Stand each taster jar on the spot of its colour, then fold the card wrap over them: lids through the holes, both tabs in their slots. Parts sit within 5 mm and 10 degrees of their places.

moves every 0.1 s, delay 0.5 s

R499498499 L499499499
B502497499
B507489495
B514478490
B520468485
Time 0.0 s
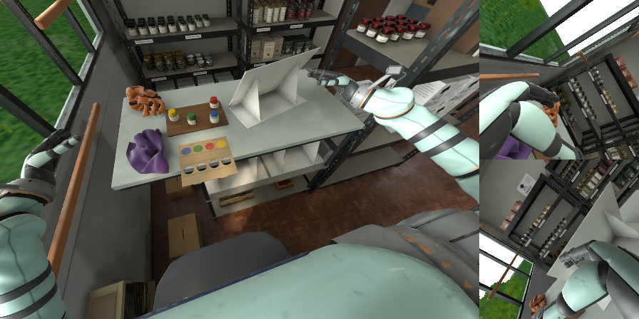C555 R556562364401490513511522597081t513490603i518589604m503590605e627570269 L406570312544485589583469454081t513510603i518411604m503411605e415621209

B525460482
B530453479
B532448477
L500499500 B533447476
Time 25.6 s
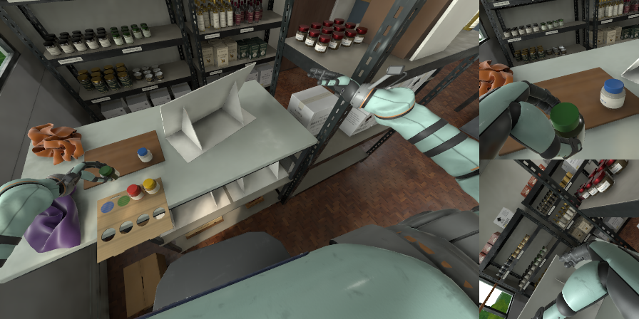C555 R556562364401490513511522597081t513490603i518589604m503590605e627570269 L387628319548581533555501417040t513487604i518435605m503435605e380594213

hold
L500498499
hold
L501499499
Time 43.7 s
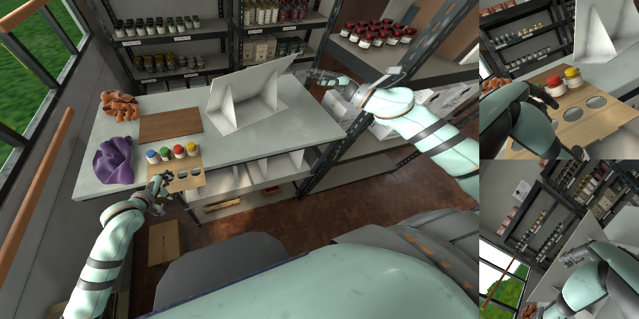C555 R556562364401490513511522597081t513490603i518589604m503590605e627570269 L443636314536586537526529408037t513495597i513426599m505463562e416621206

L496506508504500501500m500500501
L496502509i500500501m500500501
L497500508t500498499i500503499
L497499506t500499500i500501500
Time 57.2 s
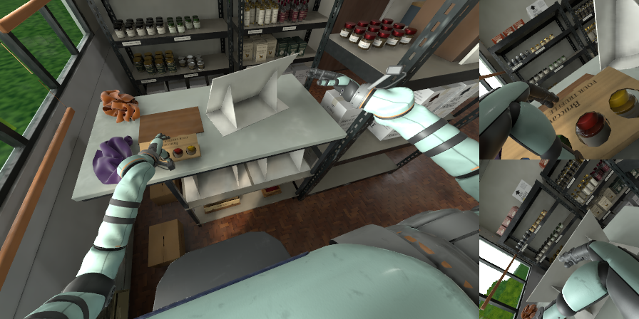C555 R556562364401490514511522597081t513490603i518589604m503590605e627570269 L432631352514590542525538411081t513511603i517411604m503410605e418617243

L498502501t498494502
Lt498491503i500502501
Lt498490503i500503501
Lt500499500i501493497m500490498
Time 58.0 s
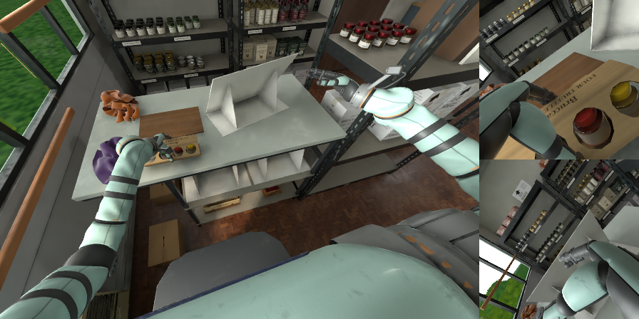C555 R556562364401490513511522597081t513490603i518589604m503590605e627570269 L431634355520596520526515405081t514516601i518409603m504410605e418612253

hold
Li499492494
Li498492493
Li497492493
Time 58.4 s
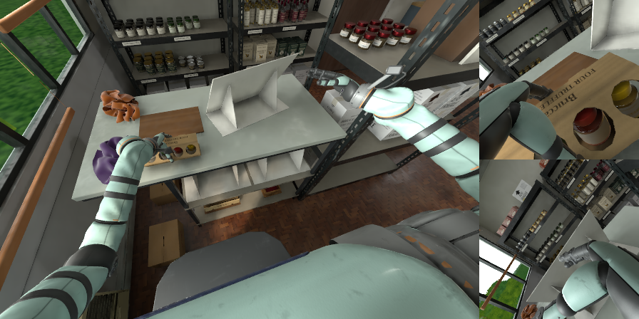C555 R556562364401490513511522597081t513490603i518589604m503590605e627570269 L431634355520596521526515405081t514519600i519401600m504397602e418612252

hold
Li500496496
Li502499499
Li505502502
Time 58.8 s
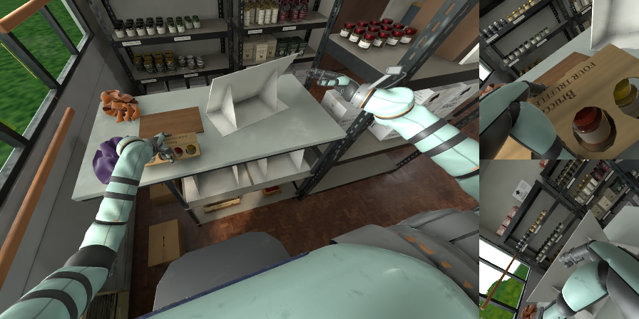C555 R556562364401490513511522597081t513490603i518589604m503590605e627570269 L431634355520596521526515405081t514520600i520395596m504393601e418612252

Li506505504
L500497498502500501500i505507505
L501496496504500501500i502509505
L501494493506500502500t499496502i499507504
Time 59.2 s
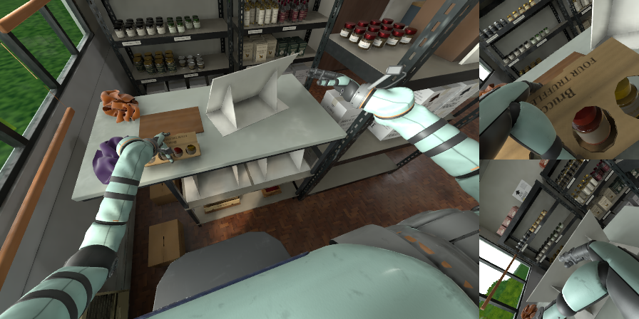C555 R556562364401490513511522597081t513490603i518589604m503590605e627570269 L431634355520596521526515405081t515520600i517390592m504393601e418612252

L502491490508500502500t500496502i498503501
L503485486509500501500t500498501i500501501
L504478482509501500500
L505470477505501498500
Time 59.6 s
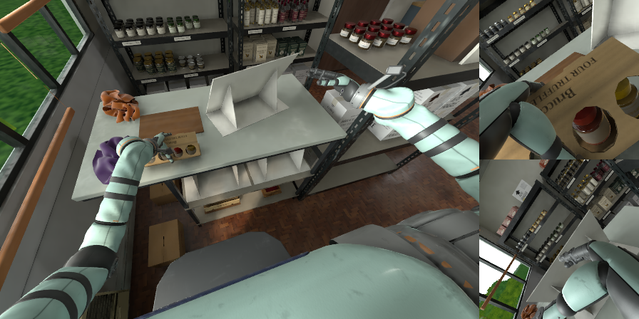C555 R556562364401490513511522597081t513490603i518589604m503590605e627570269 L431634355519596523526517405081t514519600i523396597m504393601e418613251

L506464472501501495500
L507465469496502492500
L508471467491502491500
L508481466490502491500
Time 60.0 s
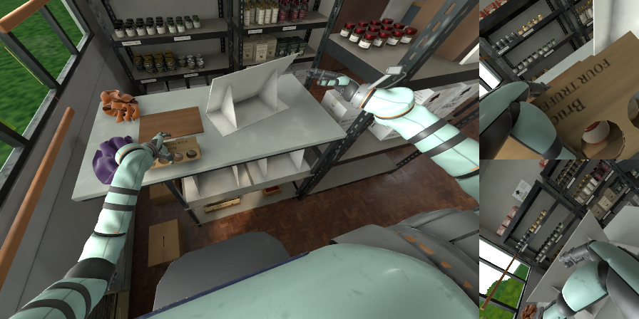C555 R556562364401490513511522597081t513490603i518589604m503590605e627570268 L432630351517593532526527407081t514516601i522401599m504393601e419616245

L508490466490502492500
L508496468491501494500
L507499471493501496500
L506501474495501497500
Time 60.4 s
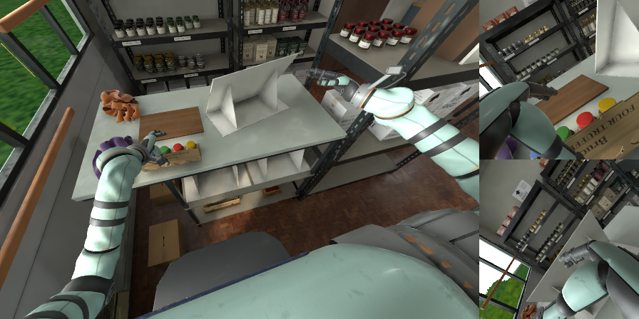C555 R556562364401490513511522597081t513490603i518589604m503590605e627570269 L435616340524591534526528408081t514516601i523401600m504393601e418618239

L505502479496500497500
L503501488497500498500
hold
L499499499
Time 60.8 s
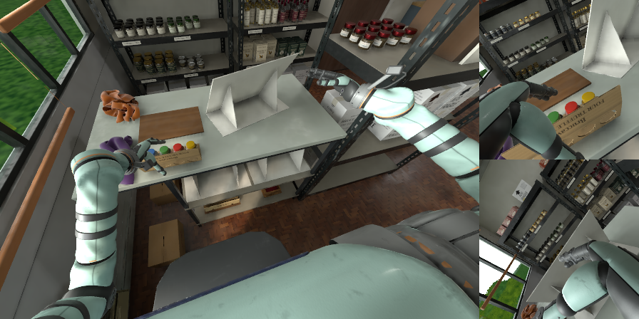C555 R556562364401490513511522597081t513490603i518589604m503590605e627570269 L439611325535591522527513405081t514516601i523402600m504393601e420620236

hold
Lt500496501i497510504m500507502
Lt500494502i496512505m500518505
Lt500495502i496511504m500521506
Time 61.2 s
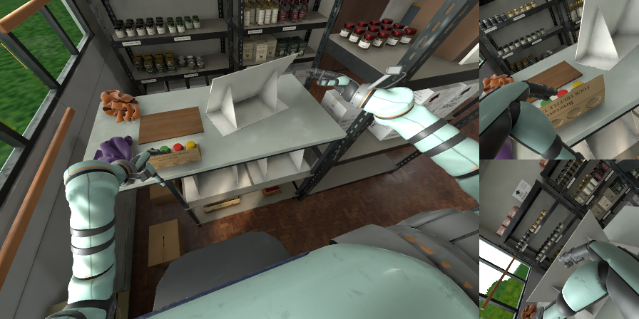C555 R556562364401490513511522597081t513490603i518589604m503590605e627570269 L442612317538591517527506404081t514516601i523402600m504393601e421621231

Li497509502m500518503
Lm500513500
Li499506500
Li500504500
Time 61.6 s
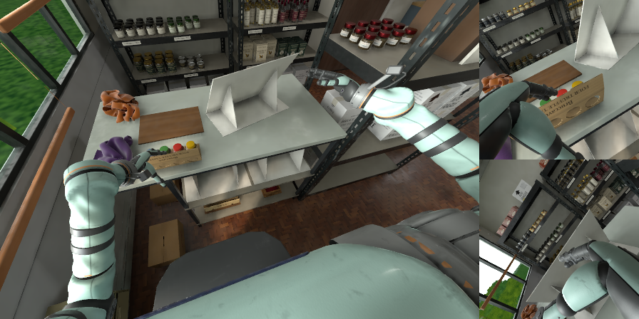C555 R556562364401490513511522597081t513490603i518589604m503590605e627570269 L442612317538591516527506404081t514516601i523403601m504394601e421621231

Li500503500
hold
hold
L499508500503500501500
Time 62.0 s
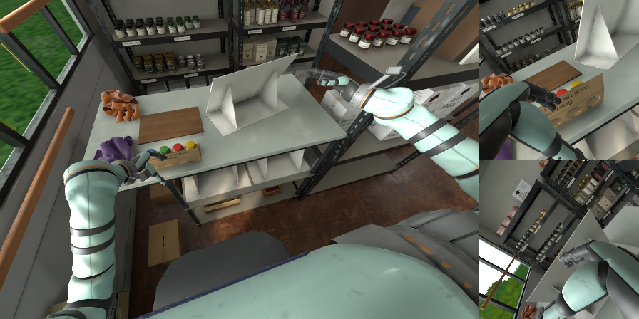C555 R556562364401490513511522597081t513490603i518589604m503590605e627570269 L442612317538591516527506404081t514511603i518417605m504417606e421621232

L498517503506500503500
L497522506509500504500
L496523511512499504500
L495516516514499505500
L494507521515499507500
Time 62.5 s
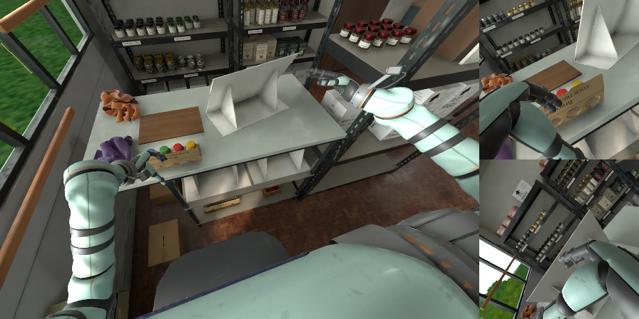C555 R556562364401490513511522597081t513490603i518589604m503590605e627570269 L442614317538591517527507404077t514511603i518421605m504421605e421622230

L493502525516498508500
L492500527516498508500
L492502525516498508500
L493505523516498508500
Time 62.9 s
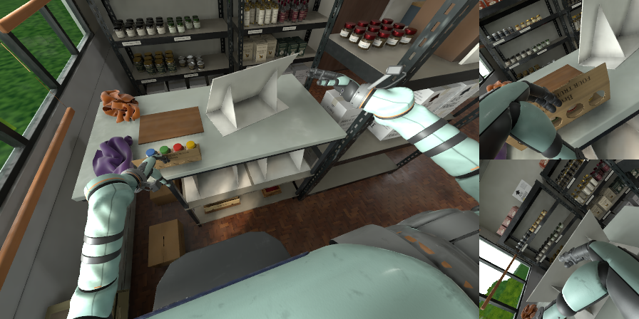C555 R556562364401490513511522597081t513490603i518589604m503590605e627570269 L440622322532590530527521406077t514511603i518421605m504421605e422623223

L493508523515497508500m499500499e506501506
L493509524513497508500e504500511
L494509522506498505500e503498516
L495507520500498502500m500499500e501496519
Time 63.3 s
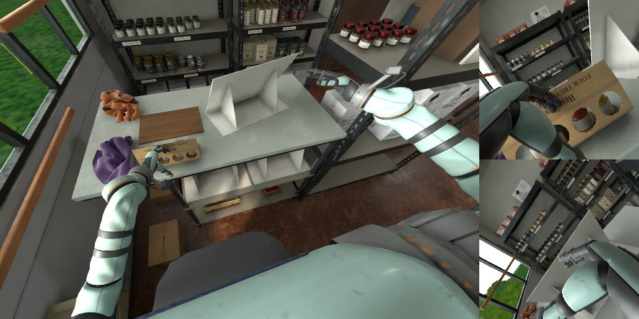C555 R556562364401490513511522597081t513490603i518589604m503590605e627570269 L437624334521584550525545414077t514511603i518421605m504421605e423623223

L495505517495498500500m500498501e496495520
L496502512493499499500m501498502e492494518
L497500506e494496511
Lt499499500m502500501
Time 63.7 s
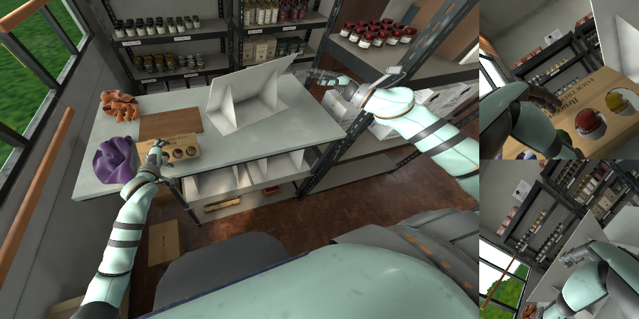C555 R556562364401490514511522597081t513490603i518589604m503590605e627570269 L434628345510575566521563425077t514511603i518421605m503422605e424623226

Lt499498501m501502500
L500498499500500500500t499497501m500504499
Lt499496501m499505498
L499499500499500500500m498506497
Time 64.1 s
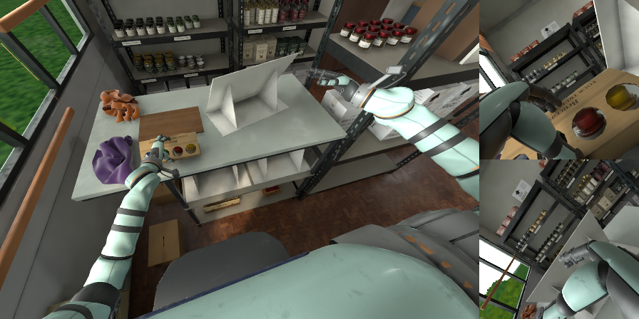C555 R556562364401490514511522597081t513490603i518589604m503590605e627570269 L432630352508579561522558422079t514512603i518421605m503420606e423621234

L498499503494500498500t499496500m498504498
L497500507489500497500t498495500m498500499
L496502509485500496500
L496503509483500495500t497502500m502494503
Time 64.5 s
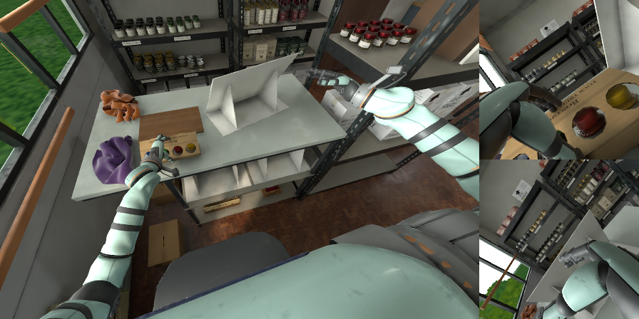C555 R556562364401490513511522597081t513490603i518589604m503590605e627570269 L432630352508579561522558421077t514511603i518421605m504421606e422621235

L497502506484500495500t497501500m503495503
L498503504486500496500t497497501m505497503
L498503502489500497500t498493501m504498502
L498502501491500498500t498493501m501503502
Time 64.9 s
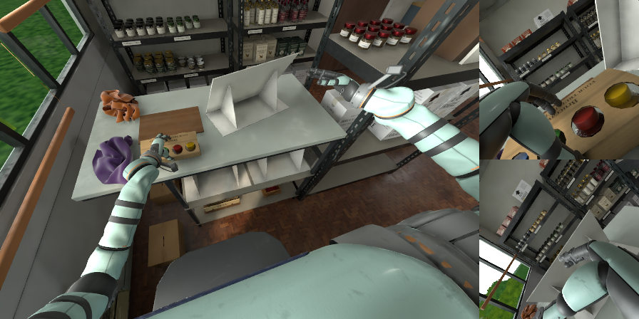C555 R556562364401490513511522597081t513490603i518589604m503590605e627570269 L432631354511585551524548415072t513508603i518421605m502425603e420619239

L499501501494500499500t498493501m497507501
L499500500498500499500t498494501m495510499
hold
L499499499t500494501
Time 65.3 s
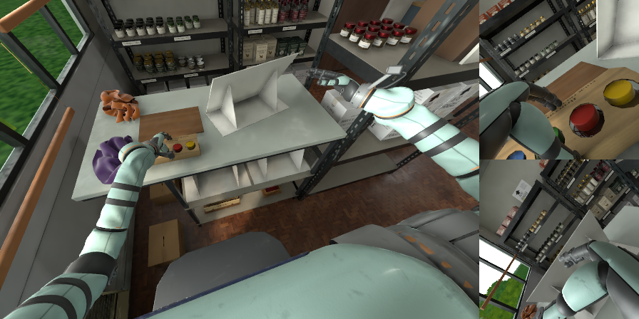C555 R556562364401490513511522597081t513490603i518589604m503590605e627570269 L431633356517594531526526407077t510509603i518421605m506418606e418614249

Lt500494501
hold
Lt499504499i500502500m501502499
Lt499506498i500509500m501512499
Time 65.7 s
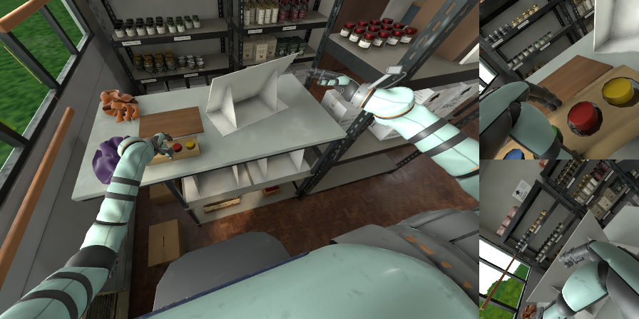C555 R556562364401490513511522597081t513490603i518589604m503590605e627570269 L431634356518595525527520406073t509506604i518421605m504420606e418612252

Lt500501500
hold
Lt502491503
Lt502492502i500502500
Li500503500
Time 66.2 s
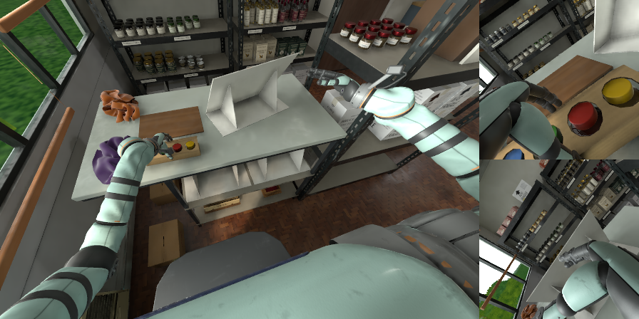C555 R556562364401490513511522597081t513490603i518589604m503590605e627570269 L431634356518595525527520406074t509508603i518422605m503421605e418612252

Lt501492502i499504500
Lt501494501i499504500
Li499504500
hold
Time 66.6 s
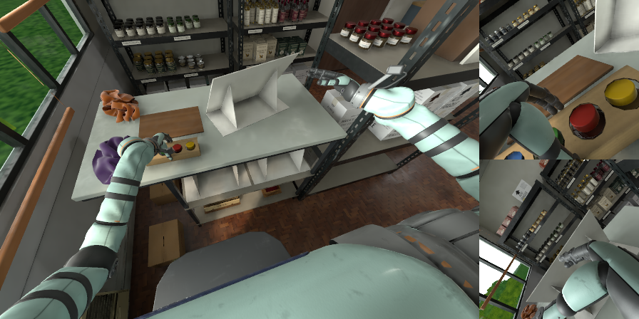C555 R556562363401490513511522597081t513490603i518589604m503590605e627570268 L431634356518595525527520406070t509511602i518429605m504426606e419612252

hold
hold
Lt500503500i501504500
Lt500502499i501509499m499512499
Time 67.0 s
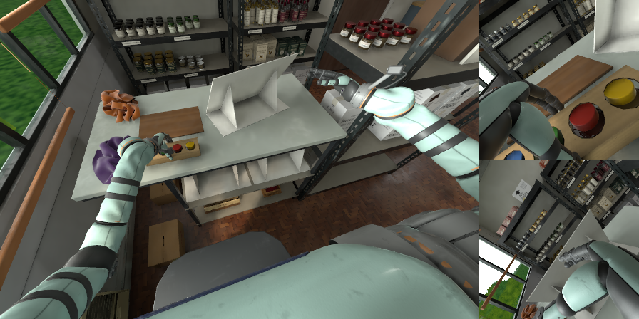C555 R556562364401490513511522597081t513490603i518589604m503590605e627570269 L431634356518595525527520406068t509509603i517430605m504427606e419612252

Lt500496501i501508500
Lt501490502m500509500
Lt501488503i500504500
Lt500490503
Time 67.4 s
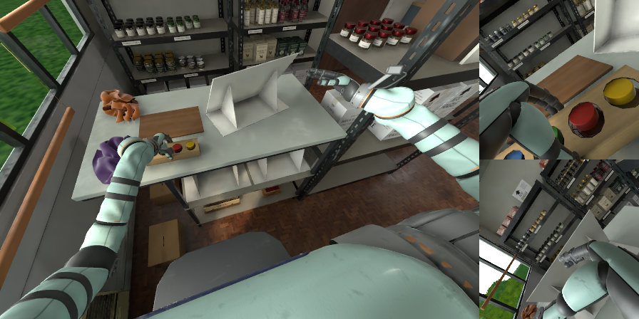C555 R556562364401490513511522597081t513490603i518589604m503590605e627570269 L431634356518595525527520406067t510508603i517430605m504428606e418612252

Lt499493502i500504499m500505499
hold
hold
L499500500495500499500
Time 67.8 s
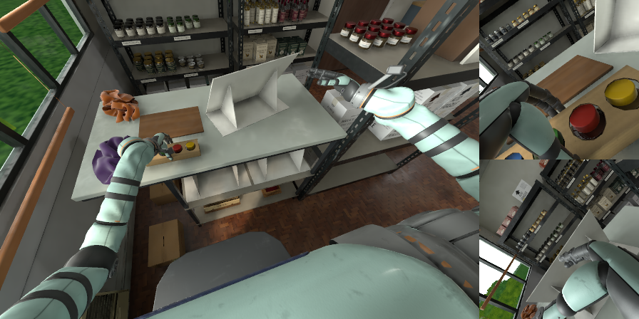C555 R556562363401490513511522597081t513490603i518589604m503590605e627570268 L431634356518595525527519406064t510511602i518435606m503433606e419612252

L499502501491501498500
L499503502490501497500
L499503502489500497500
L498504504489500497500
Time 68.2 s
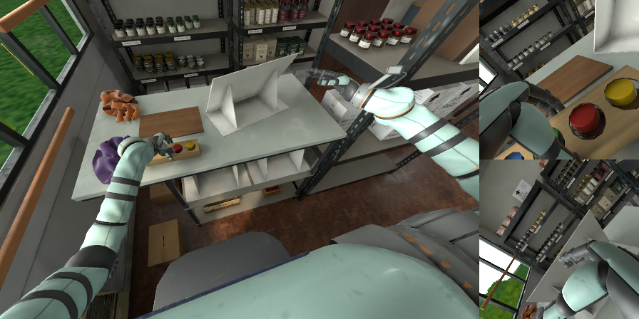C555 R556562364401490513511522597081t513490603i518589604m503590605e627570269 L431634356518595525527519406064t509511602i518436605m503433606e419612252

L497504505489500497500
L498504504489500497500t499499500
L499504502490500497500e496485515
L499504501491500497500t498496501e493485513
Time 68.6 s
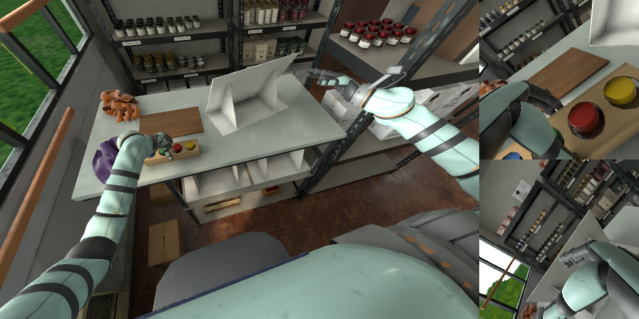C555 R556562364401490513511522597081t513490603i518589604m503590605e627570269 L431635357522597513527506404061t509511603i518437605m503436605e419610256

L498503500493500498500t499491502e495487511
L499501499496500499500t499492502
hold
hold
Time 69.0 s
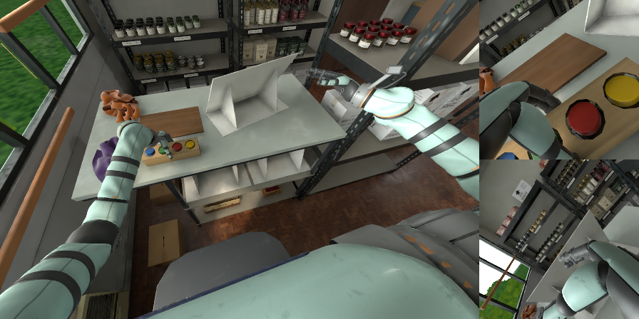C555 R556562364401490514511522597081t513490603i518589604m503590605e627570269 L431637358526596496526489404062t509512602i518438605m503437605e420605264

hold
L499501500499500499500
L499503500497500499500
L499504499497500499500
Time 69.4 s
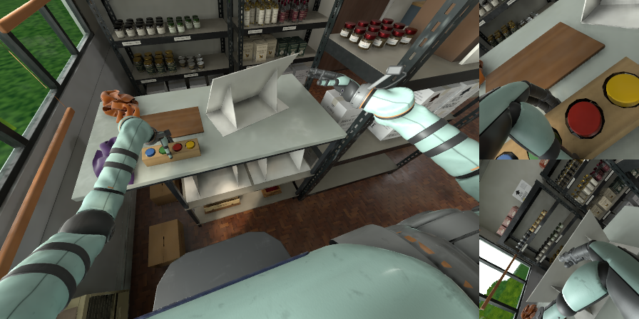C555 R556562364401490513511522597081t513490603i518589604m503590605e627570268 L431638358529595487526480406061t509510602i518438605m503436606e417599268

L499503498497500499500
L500502497497500499500
L500502497497500499500
L499502499
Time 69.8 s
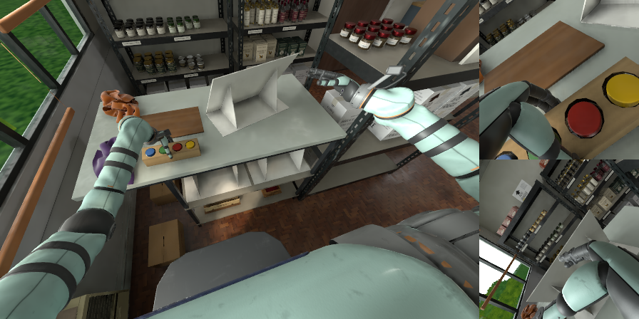C555 R556562364401490513511522597081t513490603i518589604m503590605e627570269 L431639359529595486526478406060t508510603i518438605m503436606e418599269

L499502500501500501500
hold
L499502499501500500500
hold
